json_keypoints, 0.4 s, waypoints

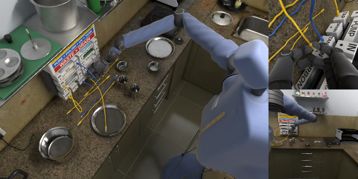R 973 -281 137, 57 37 -73, 65 34 68, 0, tips 0 -15 170, 15 6 175, -15 -26 119. Base. Camera 367 595 1502, 16 -53 -83, -95 -30 0
{"arm": {"points": [904.3, -325.1, 224.9, 966.5, -284.1, 130.3, 979.5, -277.4, 143.9], "thumb": [0.0, -14.6, 170.4], "index": [15.2, 5.6, 174.6], "middle": [-15.2, -25.7, 119.1]}, "base": [0.0, 0.0, 0.000]}

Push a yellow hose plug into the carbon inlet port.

{"arm": {"points": [909.3, -326.0, 223.0, 972.0, -285.9, 128.3, 985.0, -279.2, 141.9], "thumb": [0.0, -3.9, 164.7], "index": [15.2, -12.9, 164.4], "middle": [-15.2, -26.0, 119.3]}}
